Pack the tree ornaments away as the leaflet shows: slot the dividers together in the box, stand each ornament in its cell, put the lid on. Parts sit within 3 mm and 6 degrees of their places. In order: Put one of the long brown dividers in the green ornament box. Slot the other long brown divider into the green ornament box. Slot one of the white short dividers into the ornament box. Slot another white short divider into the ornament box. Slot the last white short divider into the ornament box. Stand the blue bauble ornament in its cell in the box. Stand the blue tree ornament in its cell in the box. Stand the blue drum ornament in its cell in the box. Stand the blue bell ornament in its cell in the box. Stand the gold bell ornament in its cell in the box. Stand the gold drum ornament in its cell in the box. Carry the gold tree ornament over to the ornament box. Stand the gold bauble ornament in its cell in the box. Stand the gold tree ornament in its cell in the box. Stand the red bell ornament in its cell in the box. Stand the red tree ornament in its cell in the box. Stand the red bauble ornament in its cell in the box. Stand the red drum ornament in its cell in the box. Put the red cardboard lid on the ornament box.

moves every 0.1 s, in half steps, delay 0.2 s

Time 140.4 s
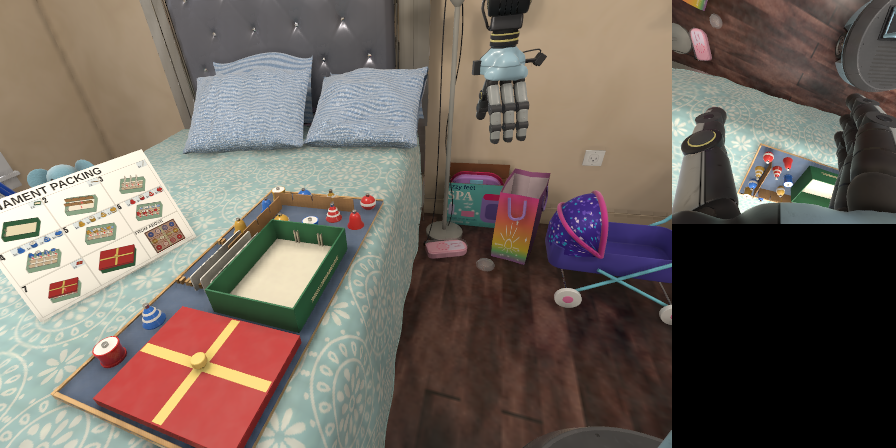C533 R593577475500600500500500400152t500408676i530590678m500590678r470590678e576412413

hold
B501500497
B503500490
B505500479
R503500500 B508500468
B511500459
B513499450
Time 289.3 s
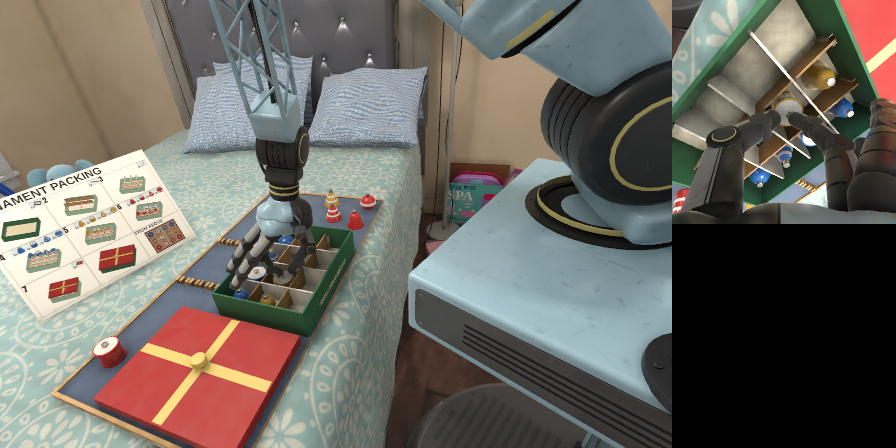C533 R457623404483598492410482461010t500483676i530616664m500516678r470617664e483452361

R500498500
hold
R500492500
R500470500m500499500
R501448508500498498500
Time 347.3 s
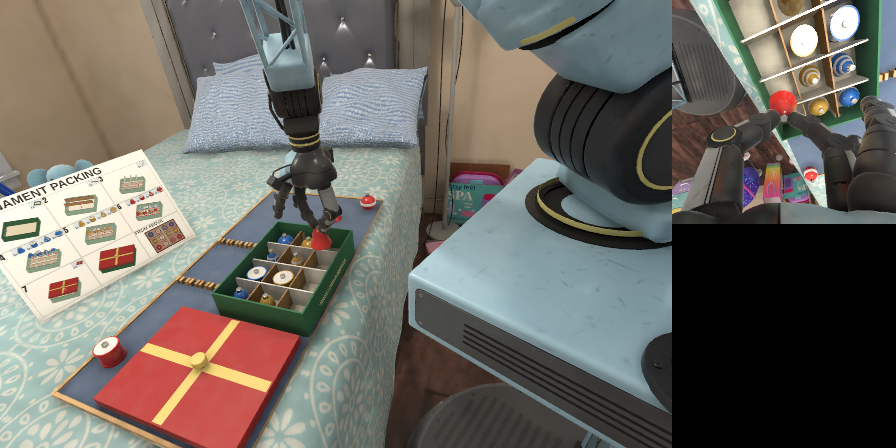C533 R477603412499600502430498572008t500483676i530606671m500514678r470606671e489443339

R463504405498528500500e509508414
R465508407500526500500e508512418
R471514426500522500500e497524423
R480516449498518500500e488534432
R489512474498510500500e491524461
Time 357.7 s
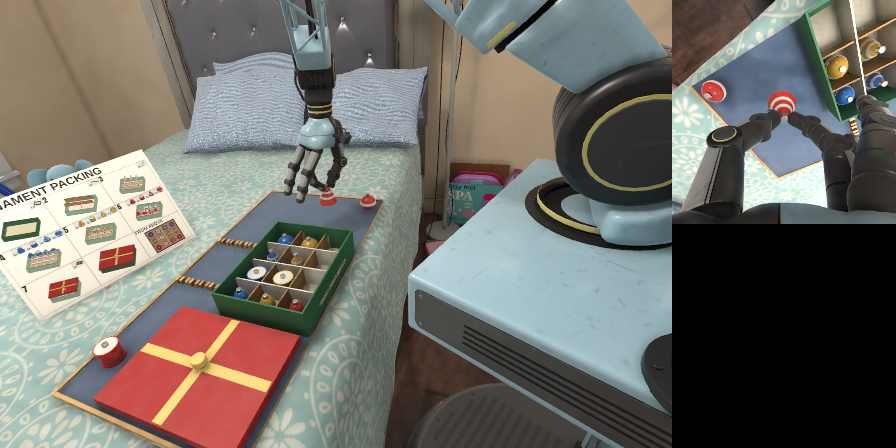C533 R481603463494600496424493436007t500484676i530602673m500514678r470602673e494450386

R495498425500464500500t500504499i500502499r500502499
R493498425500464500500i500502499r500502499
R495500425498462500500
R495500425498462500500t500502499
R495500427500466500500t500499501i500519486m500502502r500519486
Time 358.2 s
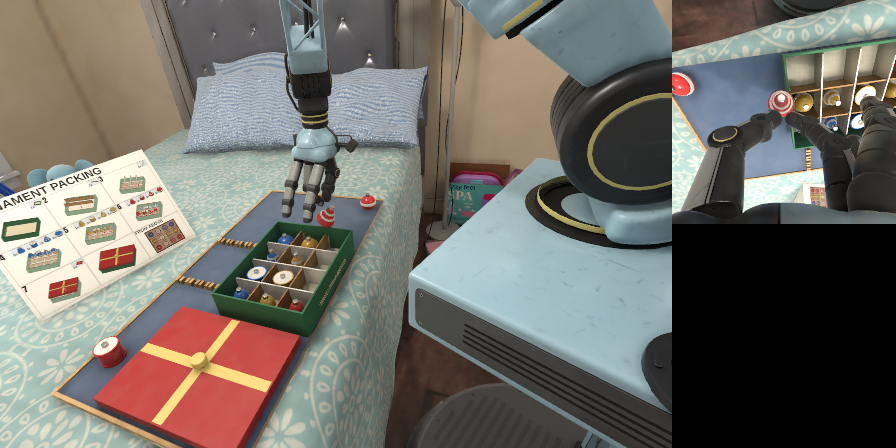C533 R480602442496600494451493413001t500486675i530605671m500510677r470606671e499442377

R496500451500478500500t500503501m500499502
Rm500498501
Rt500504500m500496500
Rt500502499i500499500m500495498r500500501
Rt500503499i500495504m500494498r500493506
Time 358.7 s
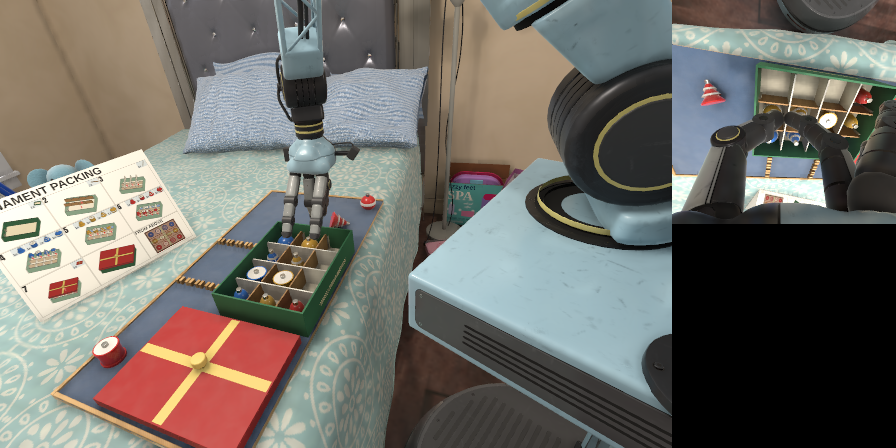C533 R479603428497600494474493404000t500488676i530623658m500510678r470623658e501438371

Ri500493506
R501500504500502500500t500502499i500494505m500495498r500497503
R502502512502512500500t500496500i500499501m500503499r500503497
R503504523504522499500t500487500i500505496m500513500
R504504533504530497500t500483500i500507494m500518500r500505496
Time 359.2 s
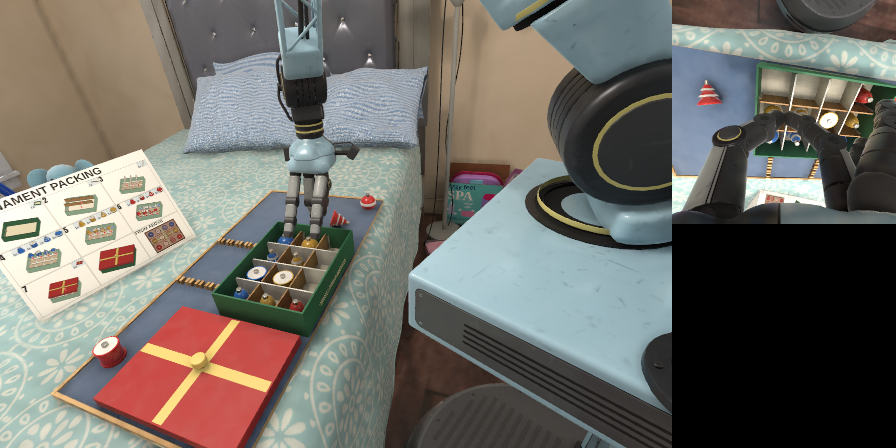C533 R479603428497600493473493404000t500489676i530618663m500509678r470615665e501438372

R503506539504536497500t500485500i500506495r500506495
R505506543504538497500m500509500
R505506543506536497500i500501499r500505496
R505506541506536497500r500505496
R503506541504538497500
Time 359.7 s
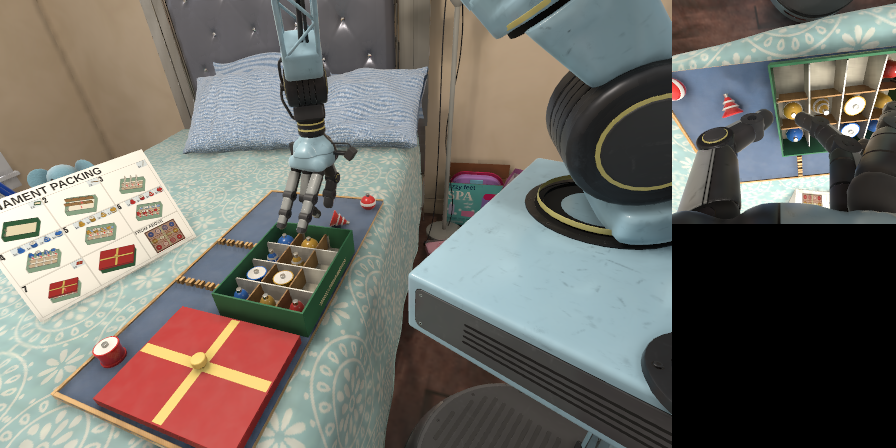C533 R480604437498600497446497416030t500472676i530625657m500526678r470618663e496442372

R505506541504538497500r500504496
R505506541505538495500e471528502
R505506543505536495500e469532502
R505506543505536495500e466536502
R503508541503536494500
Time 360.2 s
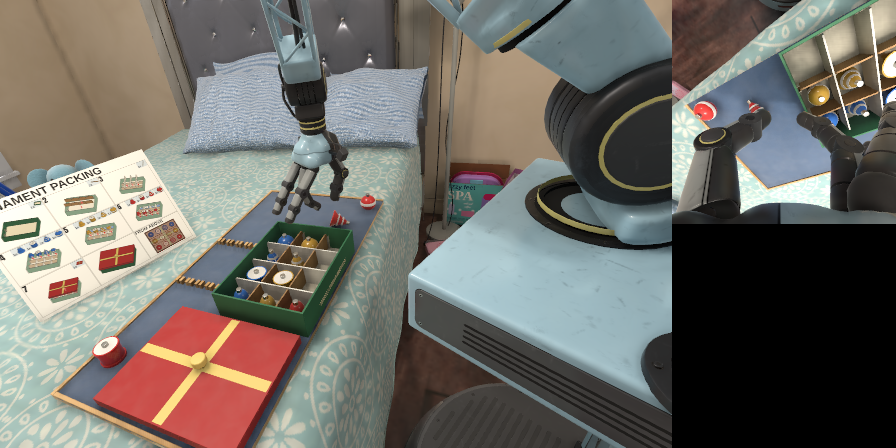C533 R481605449502600502420503440034t500470676i530624657m500528678r470623658e488450372

R503510539503538494500
R503514537503538494500
R502516532503536494500
R504520531501536494500
R504526529501538494500
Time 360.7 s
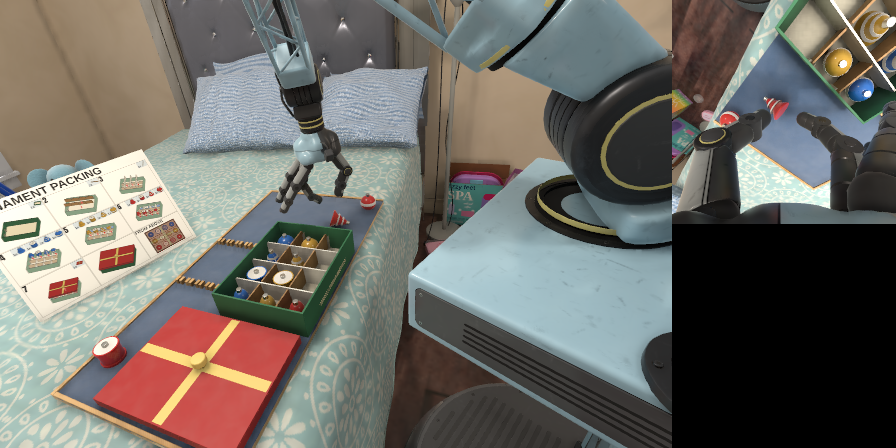C533 R482608460508600502404508472034t500470676i530625657m500528678r470624657e478461373

R503530525501538494500
R501530520501534494500
R500526514500528496500e484538516
R501522510500520498500
R501510504500510500500
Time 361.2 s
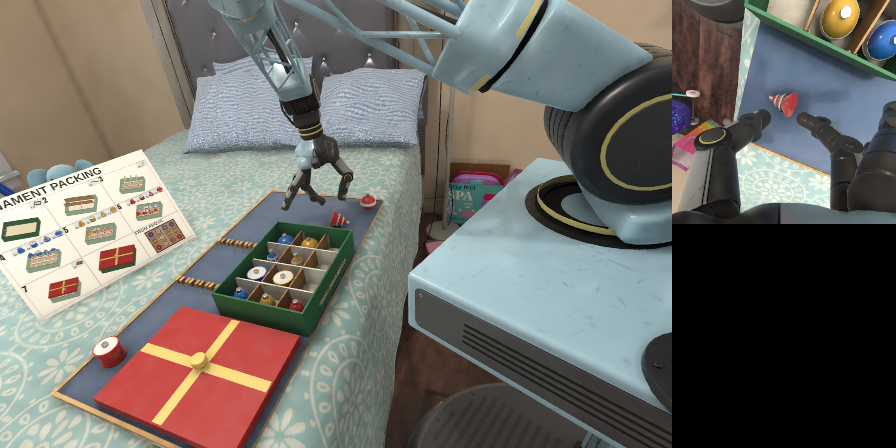C533 R483615467514599499401514507034t500470676i530625657m500528678r470624657e469476377

R500502502
hold
hold
R504522499502500502500
R508540499501502506500
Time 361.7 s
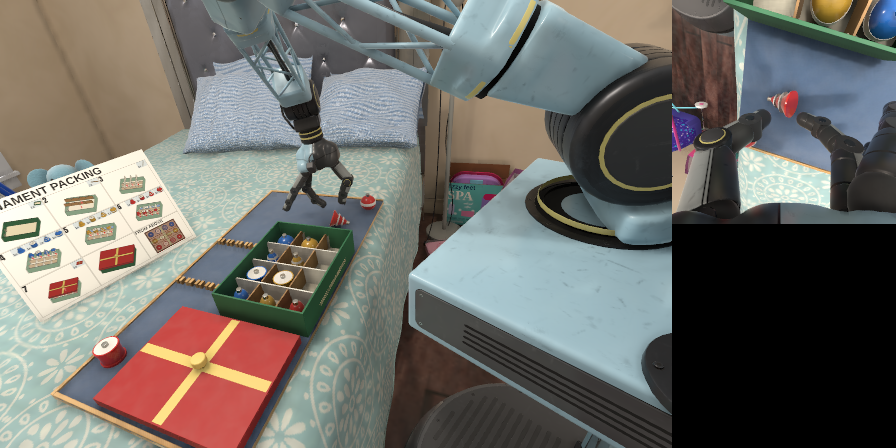C533 R483618468515599497402515516034t500470676i530625657m500528678r470624657e468479379

R508540499
R506530501
R502526498
R502522500
R502512500
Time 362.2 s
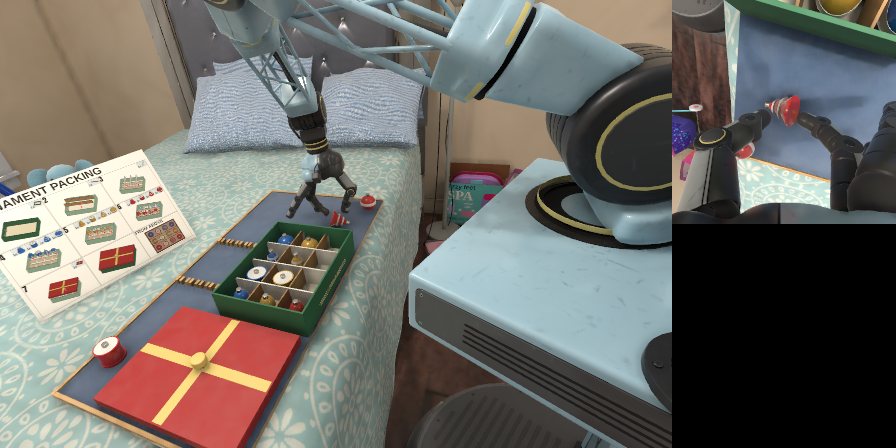C533 R485626468512599497402513517034t500470676i530625657m500528678r470625657e468482382

hold
hold
hold
Rt500504500m500497500
Rt500505500m500495500
Rt500505500
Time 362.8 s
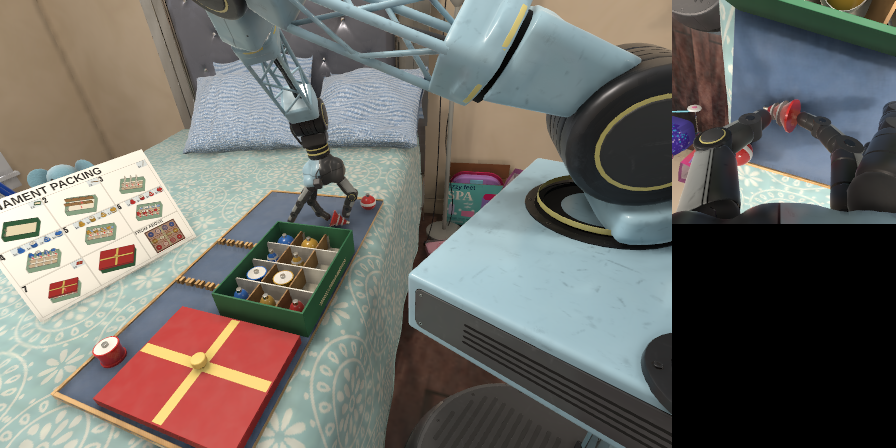C533 R485629468512599498402512517034t500470676i530625657m500528678r470625657e467484383

Rt500505500m500495500
Rt500505500m500495500
Rt500505500m500495500
Rt500502500m500499500
Rt500502499i500499501m500496498r500499501
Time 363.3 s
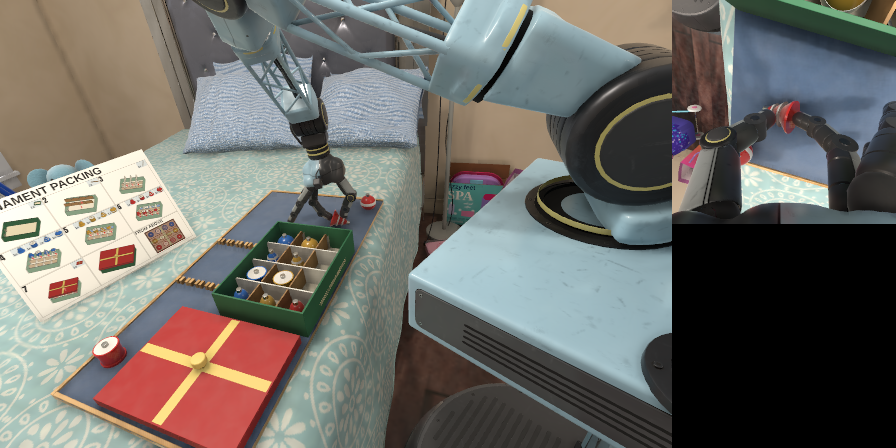C533 R485629468512599498402512517020t500477676i530625657m500521678r470625657e467484383

Rt500504498i500493506m500492497r500493506
hold
Rt500505498i500492506r500492506
Ri500492506r500492506
Ri500492506r500492506
Ri500492505r500492505
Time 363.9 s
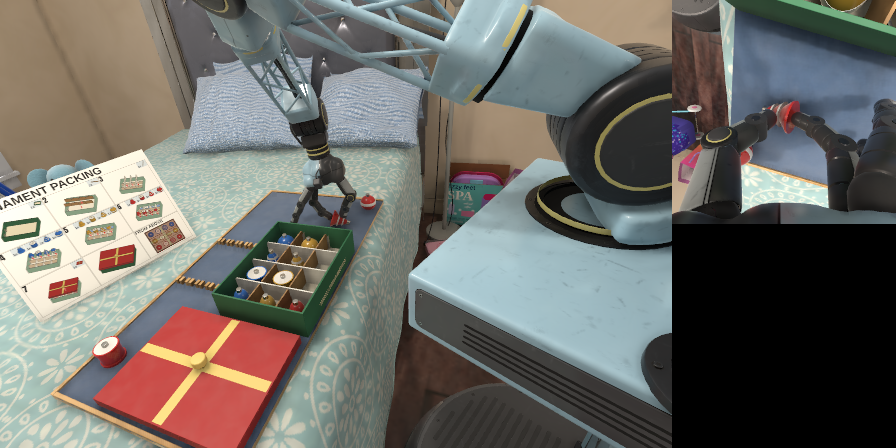C533 R485629468512599498402512517018t500478676i530616664m500520678r470616663e467484383

Ri500492505r500492505
Ri500493504r500492505
Ri500493504r500493504
R500498502
R497494506
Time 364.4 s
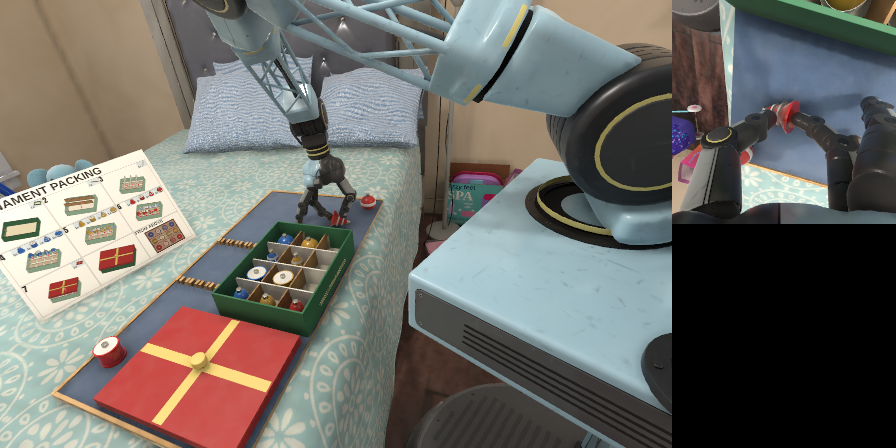C533 R485629468512599498402512517018t500478676i530605671m500520678r470604672e467484383

R493490509500498500500
R491492511500492500500
R488496517500484500500
R483498524500474500500
R478500528500468502500e508496517
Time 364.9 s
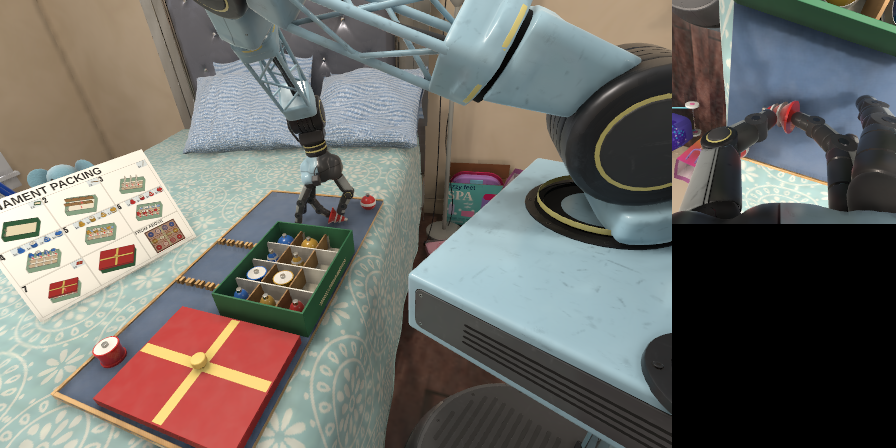C533 R483627470512599498402512513018t500478676i530601674m500520678r470601673e467484383

R476500527500466502500e510496519
R476500529502466500500e508500517
R476500529502466500500
R479500524500470500500
R488502519500478500500
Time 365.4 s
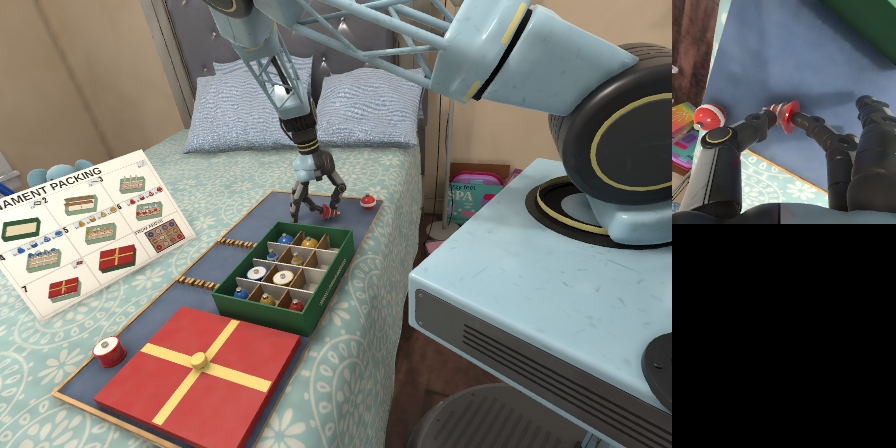C533 R477627478512599502402512483018t500478676i530601674m500520678r470601673e469484388

R493504511502488502500
R497508506
R498508502
R498506500500500500500
hold
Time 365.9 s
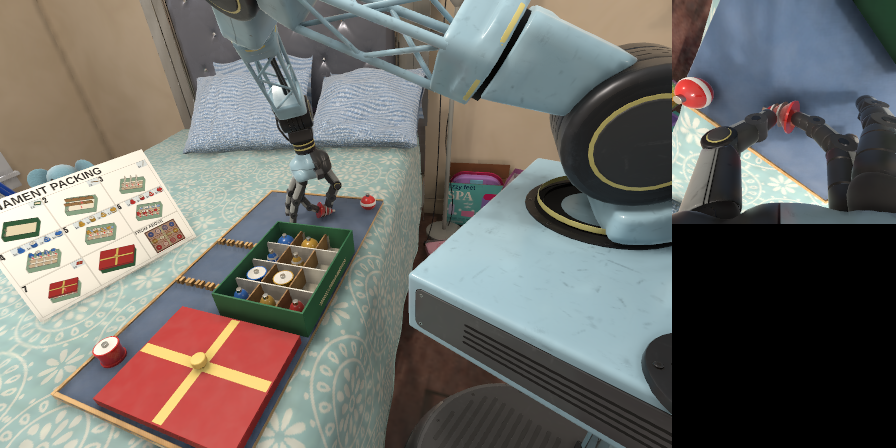C533 R474628482511599504406512469018t500478676i530601674m500520678r470601673e470485391

hold
Rt500504499m500495498
Rt500501500m500498500
Rt500499500m500501500
hold
Rt500499500m500501500
Rt500499500m500501500
Rt500497500m500504500
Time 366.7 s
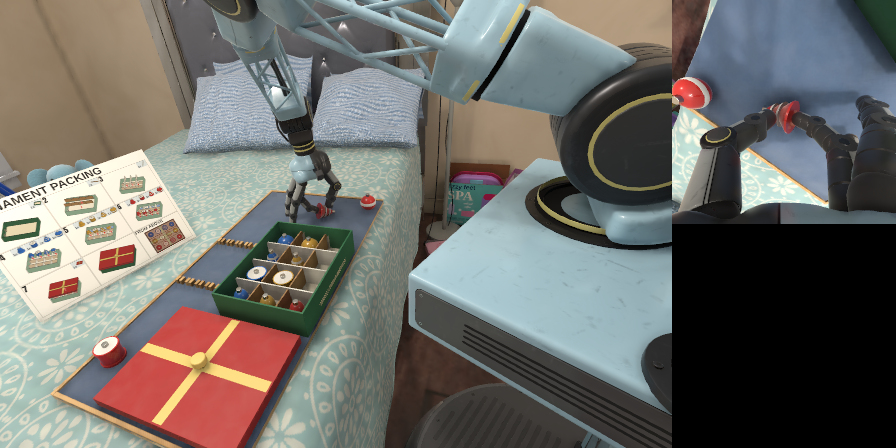C533 R474628481511599504406512469020t500477676i530601674m500521678r470601673e470485391

Rt500492500i500508496m500507500r500508496
Rt500489500i500515490m500508500r500515491
Rt500493500i500516489r500516489
Rt500497500i500514490r500513490
Ri500510492r500510492
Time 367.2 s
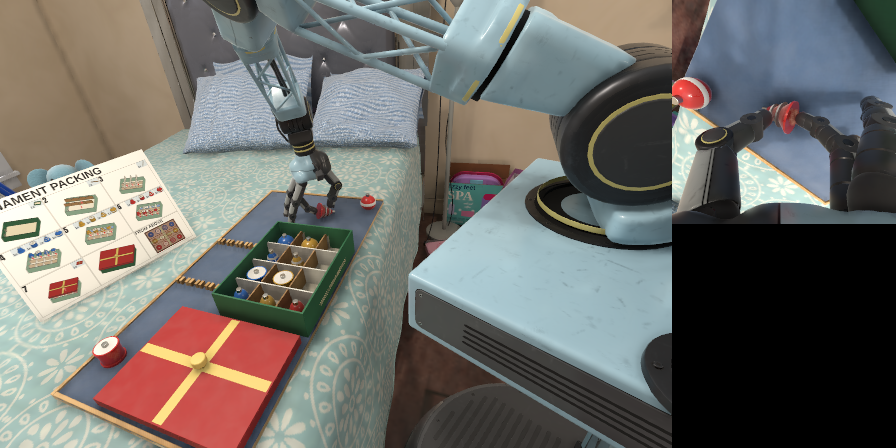C533 R474629481511599504406512469033t500470676i530608670m500527678r470608669e470485391

Ri500506495
Rr500504497
R500498500
R500490500i500501499
R498482498
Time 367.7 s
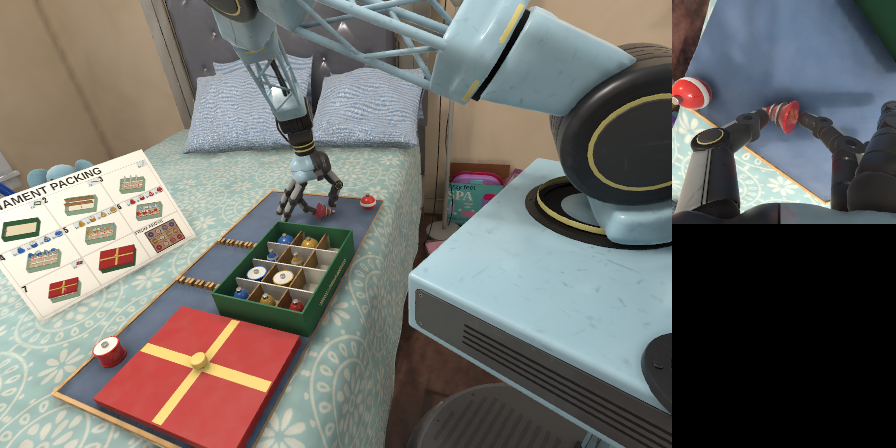C533 R474629481511599504406512469039t500467676i530624658m500530678r470624658e470485391

R498476498
R498476500
R498476500
R498478500
hold
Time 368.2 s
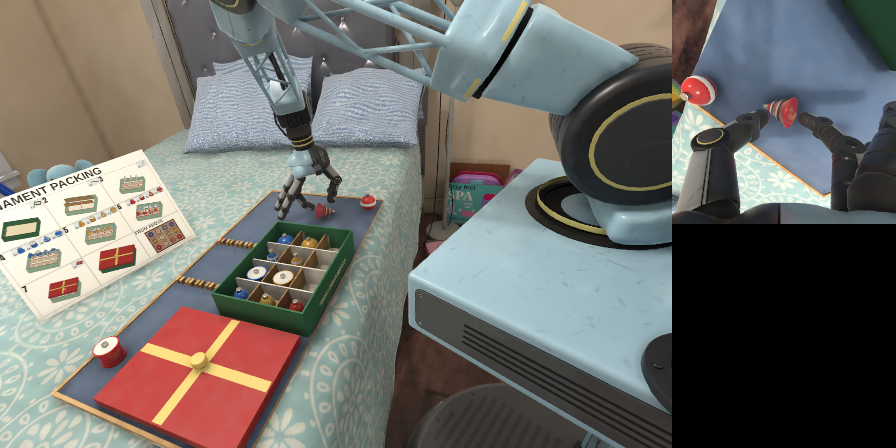C533 R474624481511599504406512469039t500467676i530625657m500530678r470625657e470483389

R500498500
hold
hold
R500480500498502500500
R500464500494506499500
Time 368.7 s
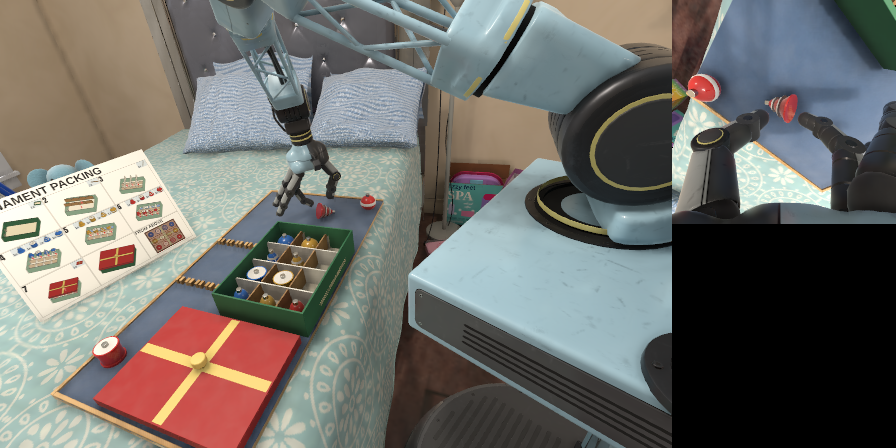C533 R473621481511599504406512469039t500467676i530625657m500530678r470625657e470481388

R500468502490516499500
R501482504484526498500
R500490504482532500500e511514540
R501490504481532504500
R501490504479532505500
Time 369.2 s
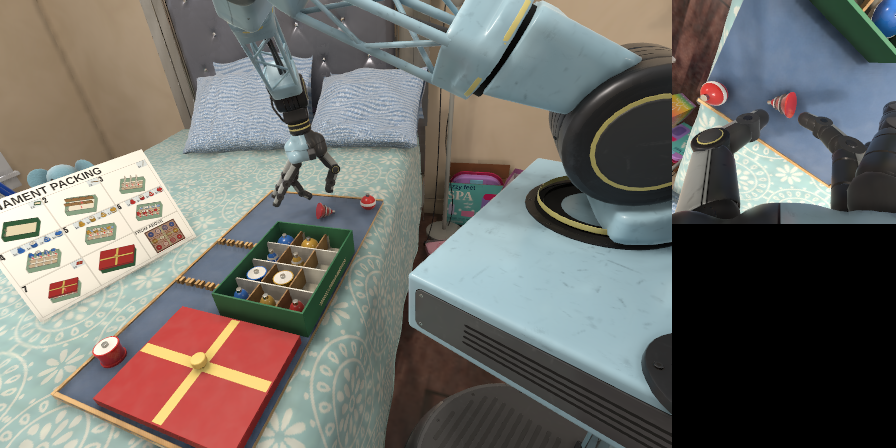C533 R473615481512599496403511479039t500467676i530625657m500530678r470625657e471481389

R503490504479532503500
R505492505481532506500
R505492505483532508500
R507496505483532508500
R507498505483532510500
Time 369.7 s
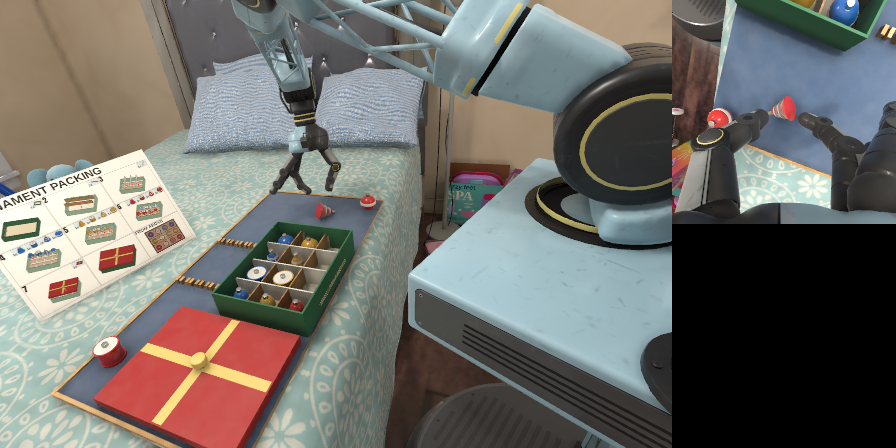C533 R474613482504597476401506508039t500467676i530625657m500530678r470625657e476484401

R508500503483532510500
R508502503482532512500
R508504503484532512500
R510504503486532512500
R508504503486530514500
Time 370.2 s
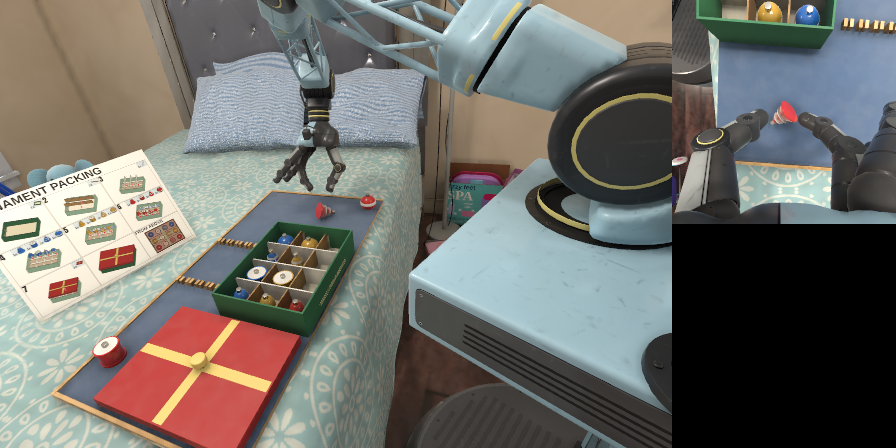C533 R475612482487592463407502537039t500467676i530625657m500530678r470625657e483485412

R506506503486530514500
R508508503488532515500
R508508501490532517500
R508508501490532517500
R508510501490532517500
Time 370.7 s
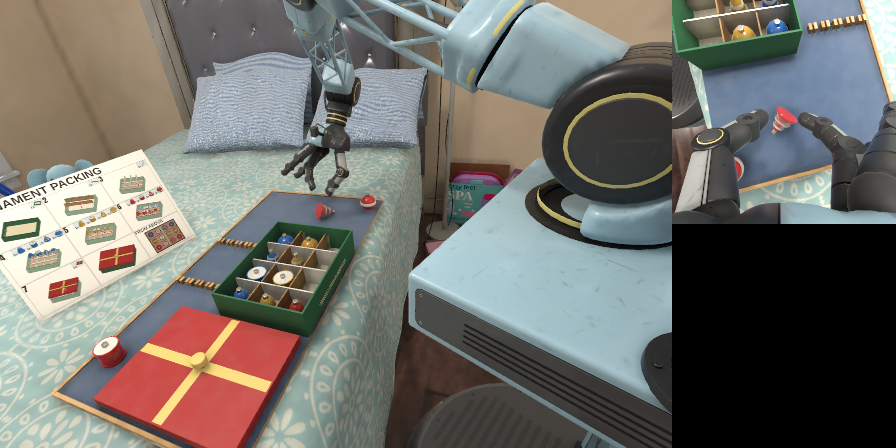C533 R476614483464584459422497563039t500467676i530625657m500530678r470625657e491485421

R508512501492532517500
R506512499494532519500
R508514499494532519500
R506514499496532518500
R506514499496526514500
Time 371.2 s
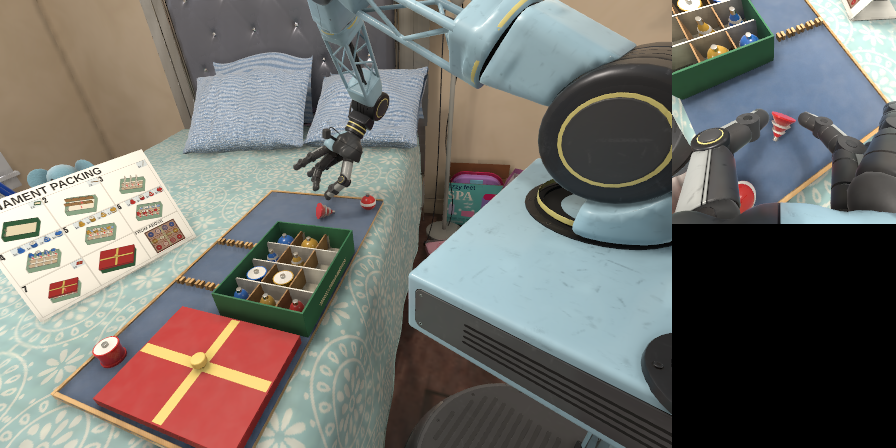C533 R478616483440573467445492583039t500467676i530625657m500530678r470625657e499484428

R504510499499520512500
R502506500
R502502500500504502500
R500500500
R500500500
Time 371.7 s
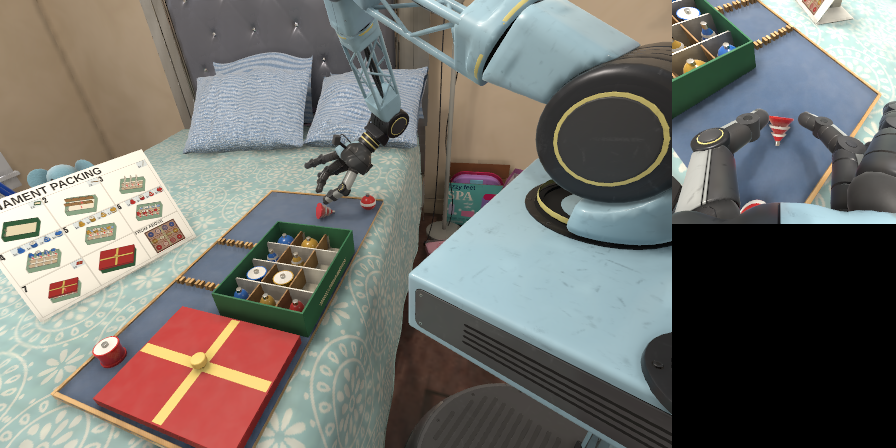C533 R478619483426564479465489593039t500467676i530625657m500530678r470625657e504484432

R500502500
R502522500500504500500
R502542500500510500500
R502546498
R500540498500504500500
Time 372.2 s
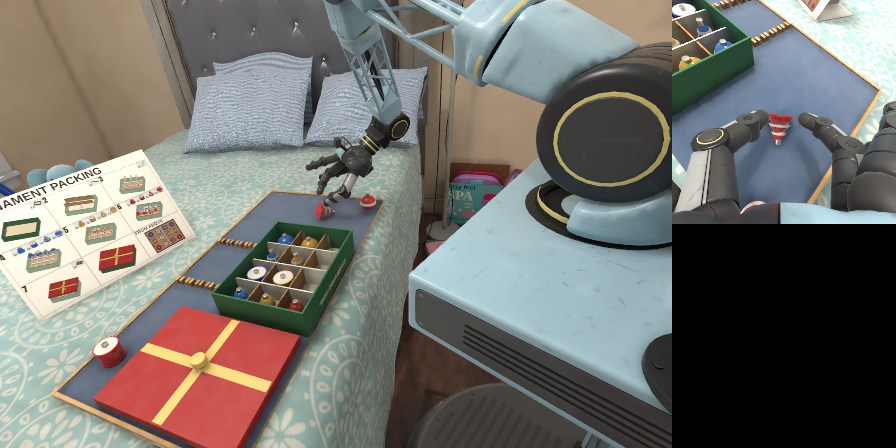C533 R479622484425564481467490594039t500467676i530625657m500530678r470625657e504485433

R500534500
R500532500
R500518500
hold
hold
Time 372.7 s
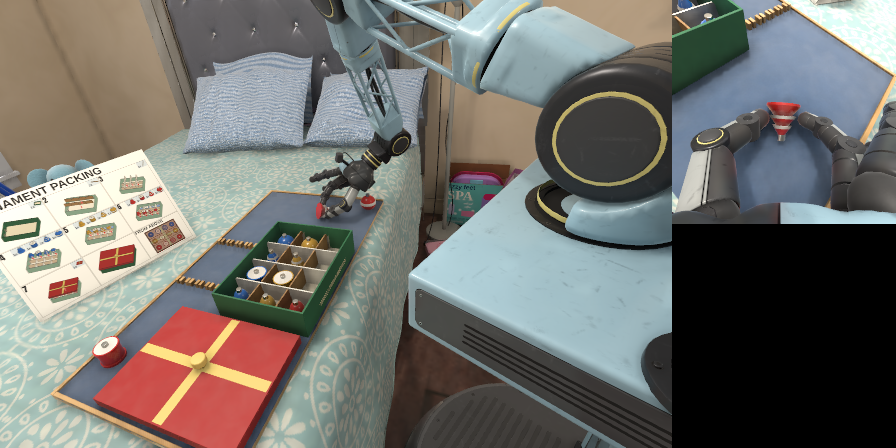C533 R479633483425564483470490595039t500467676i530625657m500530678r470625657e504492436

hold
R500502500
R500504500
R500506500
R500506500
R500506500
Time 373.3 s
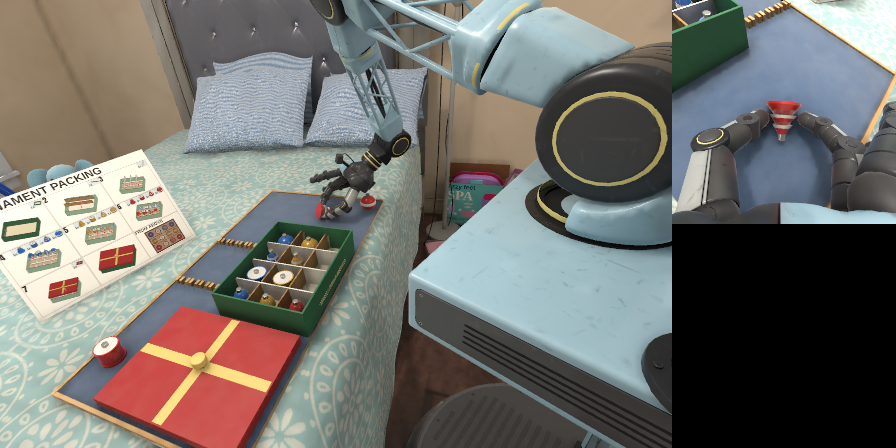C533 R479633483425564483470490595039t500467676i530625657m500530678r470625657e504493437

hold
R500500500
hold
Rt500501500
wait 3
Rt500503500m500498500
Rt500505500m500495500
Rt500505500
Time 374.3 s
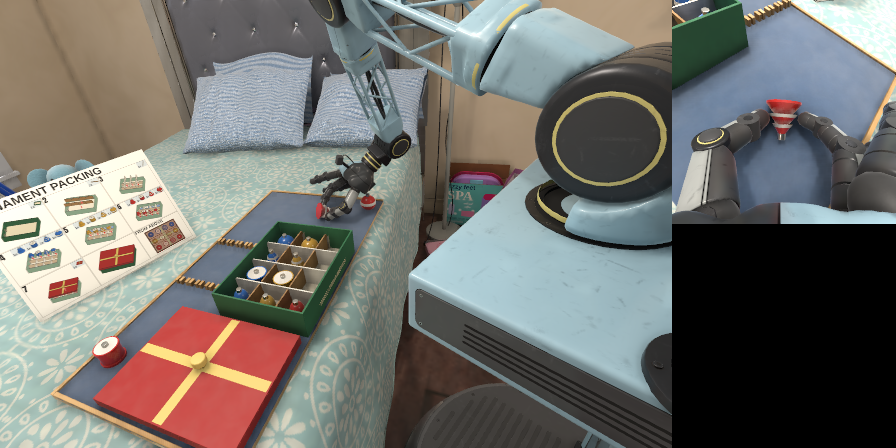C533 R479634483425564483470490595038t500468676i530625657m500530678r470625657e504494437

Rt500505500m500495500
Rt500501500m500498500
Rt500503499i500496504m500495499r500498502
Rt500503499i500493506r500495504
Ri500493506m500496499r500494505
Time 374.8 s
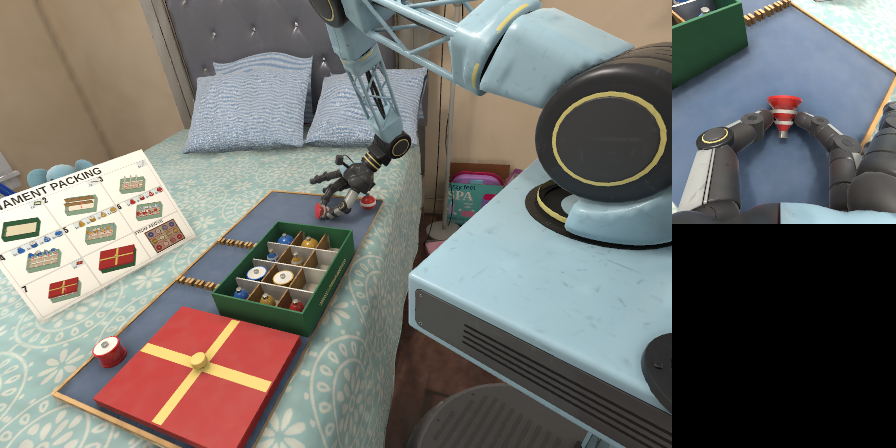C533 R479634483425564483470490595028t500473676i530625657m500525678r470625657e504494437

Rm500497499
Rt500503500i500495503r500494504
Ri500496503r500494504
Ri500495503r500494504
Ri500496503m500496499r500496503
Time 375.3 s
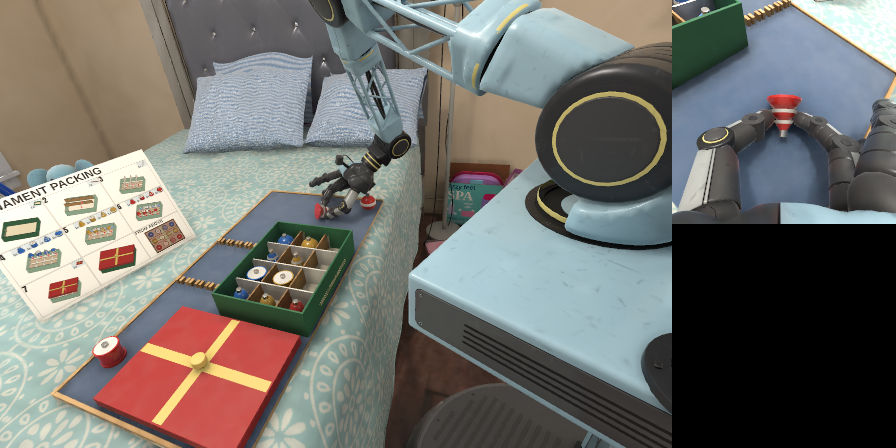C533 R479634483425564483470490595025t500475676i530615665m500523678r470616664e504494437

R500496500502500498500
R502488500505496493500t500503499
R500484498506492485500
R496486500511488477500
R494488499514486471500i500498501m500495499r500499501
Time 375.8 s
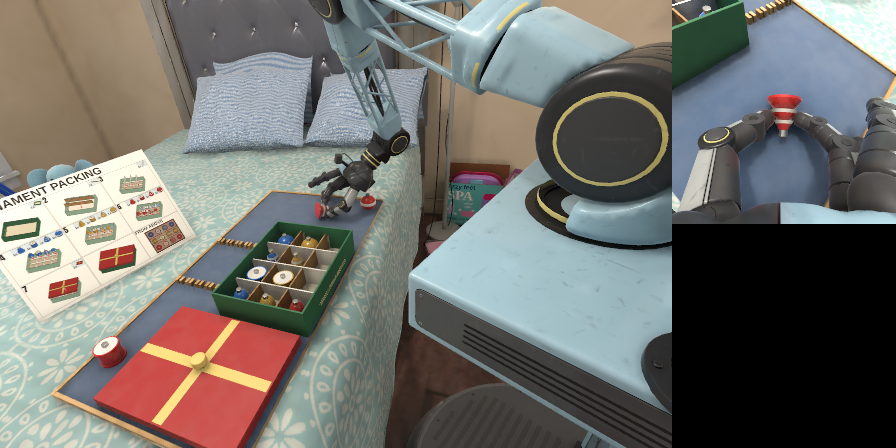C533 R479632483428567483468489594024t500475676i530611668m500523678r470611668e503492435

R494488497516484470500t500504499i500497502m500494499r500497502
R494488497518484470500i500496502m500493498r500496502
R494490499520484472500t500505499i500495503m500493498r500496502
R494492497520486472500i500495503r500495503
R496492498522486472500i500495503m500493498r500495503
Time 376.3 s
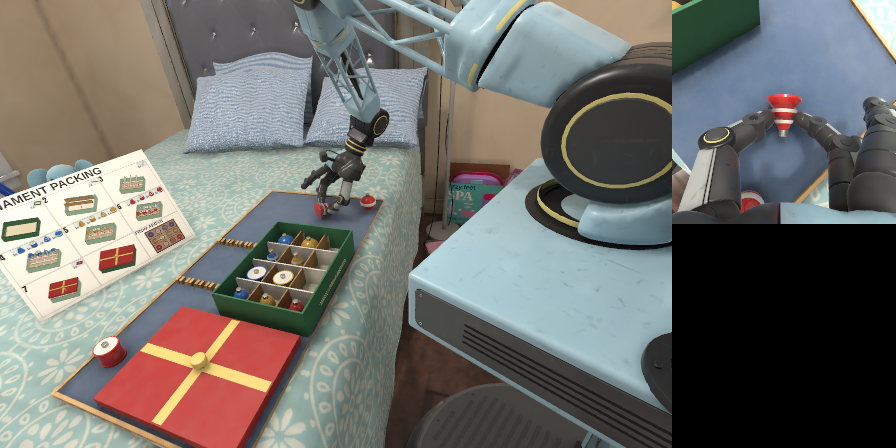C533 R478630483449585486453486587023t500475676i530607670m500522678r470607670e492485422

R495492495524484473500i500496502r500495503
R495494495524484473500
R494494497524486473500
R497496496525486475500
R497498494527486475500
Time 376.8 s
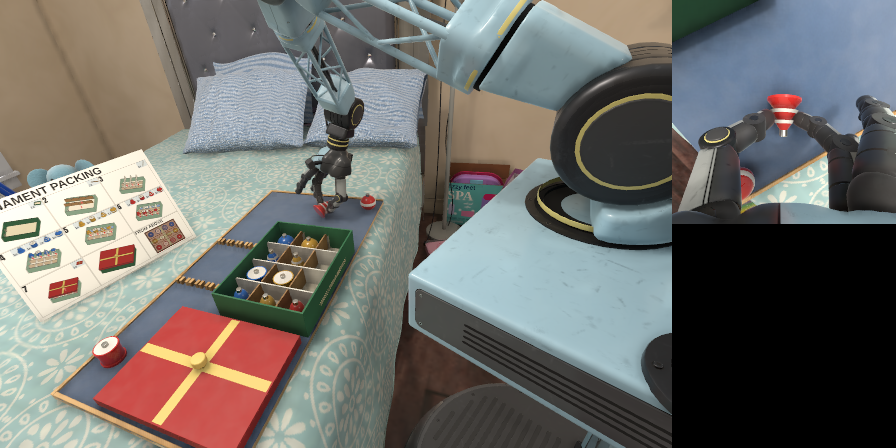C533 R478628483472596498437483576023t500476676i530601673m500522678r470601673e480482405

R497498496527486475500
R495498493527486477500
R497500494529486479500
R497500494529486479500
R497502496529486479500
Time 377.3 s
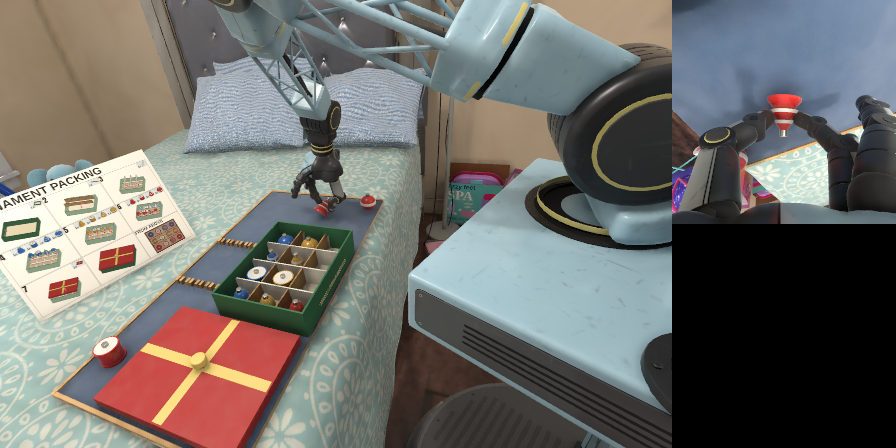C533 R477627482492598520425481563023t500476676i530601673m500522678r470601674e469482386

R499504496531486480500
R499506494531486480500
R499504494530488484500e475524440
R501504494526490487500
R503504494517492490500
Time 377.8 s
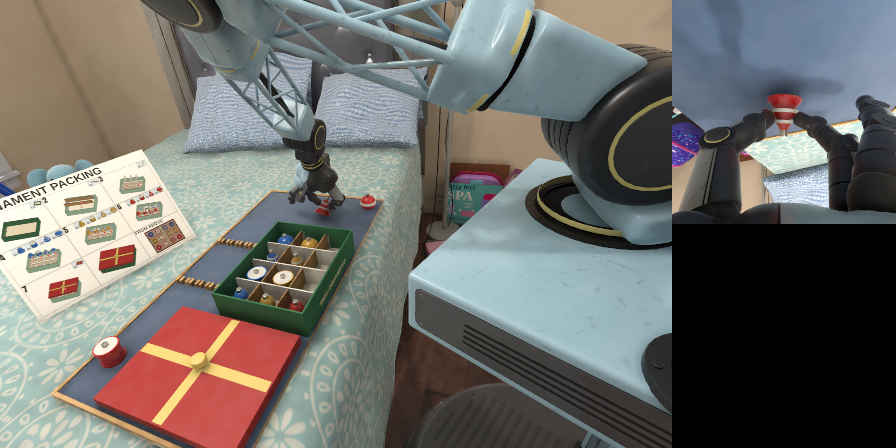C533 R476627482504589545414481547023t500476676i530601673m500522678r470601674e461486369

R500502498509496495500m500494498
R500500500504500499500t500503499i500502499m500496499r500502499
Ri500505497r500505497
Ri500507496r500506496
R500502500i500506496r500506496
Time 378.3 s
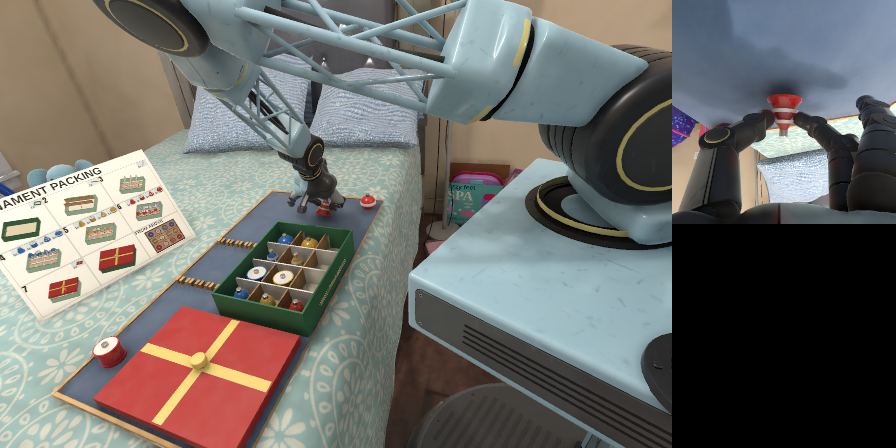C533 R477628481507584554411481541023t500476676i530602673m500523678r470602673e458491360

R500504500i500504497r500505497
R500508500
R500500500
hold
Ri500502500
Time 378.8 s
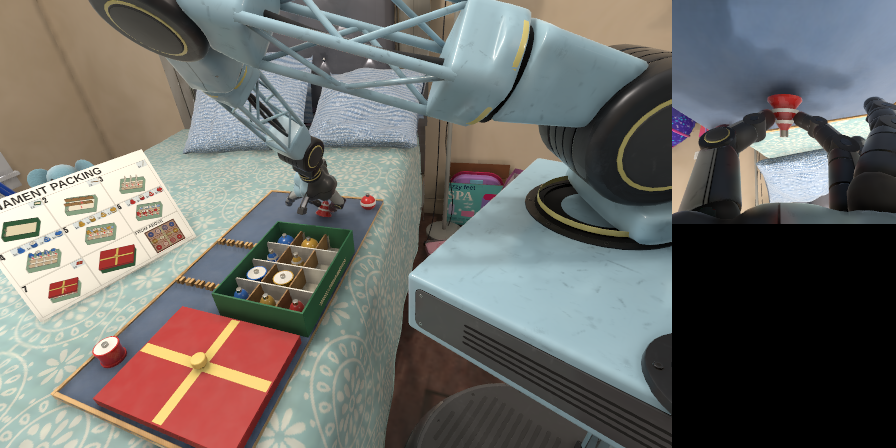C533 R477629481507583555411481541023t500476676i530609668m500523678r470610668e457492360

hold
hold
hold
Ri500500499
R500504500
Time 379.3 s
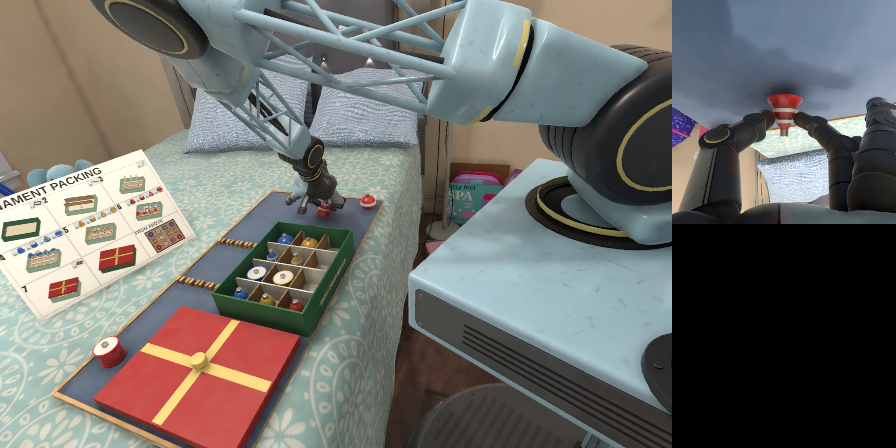C533 R477628481507584555411481541023t500476676i530611668m500523678r470610668e457492360

R500506500
R500508500
R502512500i500500501m500494498
Ri500498502r500499501
R502508502i500496503m500493498r500497502
Rt500502500m500491498r500495503
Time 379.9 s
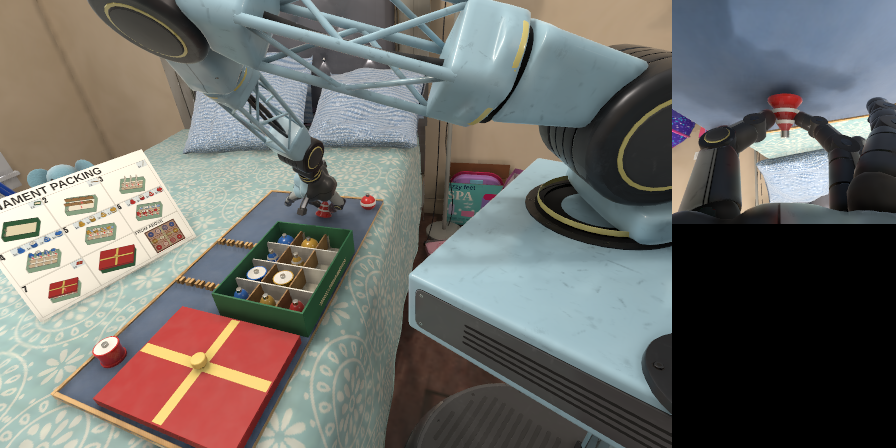C533 R476629481507583555411480541023t500477675i530611667m500524678r470610668e457493360

Ri500495503r500495503
R500500500i500495503r500495503
Rr500495502
Rt500503499i500496502r500496502
hold
